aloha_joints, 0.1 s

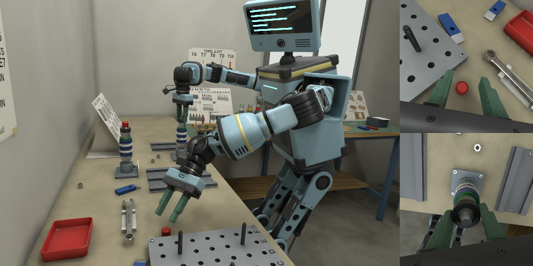R joints 117 10 -97 70 101 -88 -150, 546 -27 199, 0 0 -100, 50 -87 0, 40. L joints 110 57 -121 75 46 -52 -88, 617 574 64, 49 51 -71, 72 -70 -1, 42. Torso joints 474. Base. Camera 619 1209 463, -13 -96 -26, -99 12 4
[1.918, 0.987, -2.112, 1.317, 0.811, -0.907, -1.531, 0.38, 2.047, 0.171, -1.687, 1.227, 1.762, -1.543, -2.620, 0.37, 0.474, 0.000, 0.000, 0.000]

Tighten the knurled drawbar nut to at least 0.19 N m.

[1.919, 0.987, -2.111, 1.317, 0.811, -0.907, -1.531, 0.38, 2.048, 0.171, -1.688, 1.228, 1.763, -1.542, -2.584, 0.33, 0.474, 0.000, 0.000, 0.000]
